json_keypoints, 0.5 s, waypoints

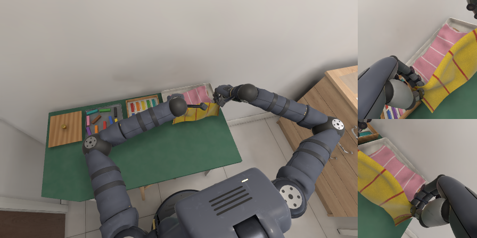R 538 -254 156, 0 0 -100, 98 19 0, 0, tips 17 44 122, 21 58 125, 4 57 124, -12 54 121, -28 55 109. L 547 -53 156, 0 0 -100, -96 27 0, 3, tips 15 -42 122, 21 -56 125, 4 -65 124, -13 -57 122, -28 -60 109. Base. Camera 111 105 924, 45 -16 -88, -28 -96 3
{"right": {"points": [538.4, -253.1, 275.5, 528.4, -255.5, 155.5, 548.0, -251.6, 155.5], "thumb": [16.5, 43.9, 122.0], "index": [21.1, 58.5, 124.8], "middle": [4.0, 56.7, 124.3], "ring": [-12.3, 53.7, 121.4], "little": [-28.1, 55.4, 109.3]}, "left": {"points": [546.9, -52.9, 275.7, 535.4, -49.6, 155.8, 557.9, -55.9, 155.7], "thumb": [15.4, -41.9, 122.1], "index": [21.0, -55.8, 124.9], "middle": [4.0, -64.7, 124.2], "ring": [-12.6, -57.4, 121.8], "little": [-28.0, -59.5, 109.3]}, "base": [0.0, 0.0, 0.000]}

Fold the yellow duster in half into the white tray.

{"right": {"points": [560.9, -254.7, 246.4, 551.0, -257.0, 126.4, 570.6, -253.2, 126.4], "thumb": [16.5, 50.9, 119.1], "index": [20.6, 53.1, 122.9], "middle": [4.1, 54.9, 123.5], "ring": [-12.3, 54.2, 121.4], "little": [-28.0, 55.4, 109.3]}, "left": {"points": [571.2, -53.1, 246.9, 560.7, -50.8, 126.9, 579.9, -56.4, 126.8], "thumb": [16.4, -48.8, 119.5], "index": [20.1, -49.9, 122.9], "middle": [4.0, -65.4, 124.2], "ring": [-12.6, -58.2, 121.9], "little": [-27.9, -60.3, 109.3]}}
